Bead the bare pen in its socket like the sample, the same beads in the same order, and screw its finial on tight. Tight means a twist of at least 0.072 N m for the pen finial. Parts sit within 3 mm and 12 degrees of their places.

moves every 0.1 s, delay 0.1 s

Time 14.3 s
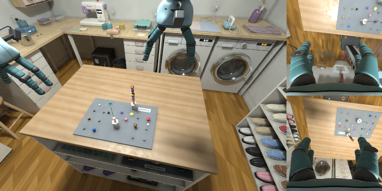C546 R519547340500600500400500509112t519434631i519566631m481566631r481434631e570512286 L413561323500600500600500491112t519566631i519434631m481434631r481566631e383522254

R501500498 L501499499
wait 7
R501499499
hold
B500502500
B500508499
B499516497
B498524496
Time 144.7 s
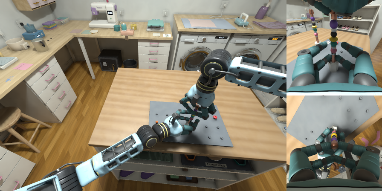C546 R549602327500600499550500413009t519488608i519513608m481504607r481495607e606542276 L553619329590511542542500409032t519524631i519476631m481487629r481509628e437616266

R497499510500575499500
R500499510500575499500
R502499510501575499500
R504498509501575500500e497496502
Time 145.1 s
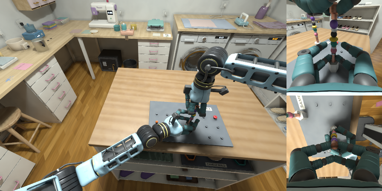C546 R549602331500600499467499406009t519488607i519513608m481504607r481495607e604541278 L553619329590511542542500409032t519524631i519476631m481487629r481509628e437616266

R506498508501574500500e497493501
R508498506500574500500
R509498504500573499500
R510498502500569499500
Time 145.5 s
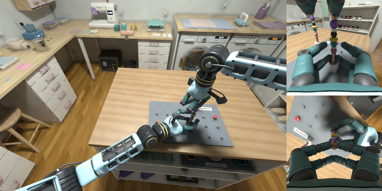C546 R551602333500600500408500462009t519488608i519513608m481504607r481495607e604539278 L553619329590511542542500409032t519524631i519476631m481487629r481509628e437616266

R509498500500562500500
R508499498500552500500
R506499497500543500500
R504498497500533500500
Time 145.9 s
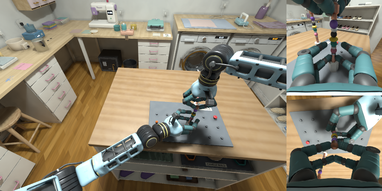C546 R554602333500600500403500525009t519488608i519513608m481504607r481495607e605539277 L553619329590511542542500409032t519524631i519476631m481487629r481509628e437616266

R502498497500524500500
R501498498500515500500
hold
hold
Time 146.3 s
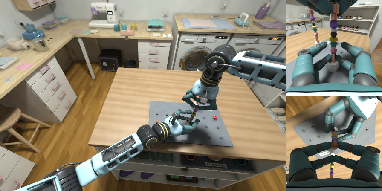C546 R555602333500600500411500546009t519488608i519513608m481504607r481495607e606539276 L553619329590511542542500409032t519524631i519476631m481487629r481509628e437616266

hold
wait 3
R499497498
hold
hold
